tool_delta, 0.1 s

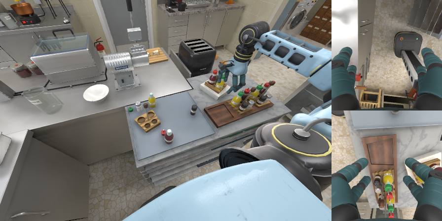R 298 387 457, 0 100 0, -30 0 95, 61, tips 19 -39 131, 19 39 131, -19 39 131, -19 -39 131. L -463 257 10, 0 100 0, 87 0 50, 112, tips 19 66 131, 19 -66 131, -19 -66 131, -19 66 131. Base. Head -30 52. Camera 613, 0 79 61, 100 0 0

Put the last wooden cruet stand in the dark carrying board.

R501500500i500500500m500500500r500500500 L500499500 B506532500 E500500
